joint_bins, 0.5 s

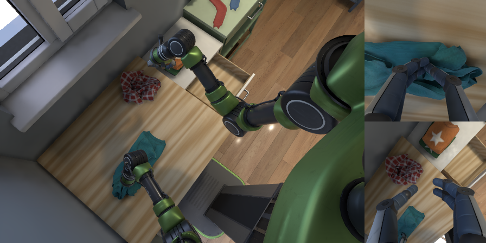R joints 8 8 113 25 -85 125, 571 -262 1053, 19 -17 -97, -68 -73 0, 30, tips 0 -24 146, 12 23 147, -12 23 147. L joints -18 -5 84 -37 -95 -66, 395 189 792, 0 0 -100, -7 100 0, 0, tips 0 5 147, 12 -1 147, -12 -6 148. Torso joints 754. Base. Camera 210 106 1918, 15 -24 -96, -79 -61 3

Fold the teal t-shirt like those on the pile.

128 128 128 128 128 128 60 128 128 128 128 128 128 128 128 128 131 123 143 126 121 119 0 128 119 121 128 135 123 128 136 122 128 128 128 128
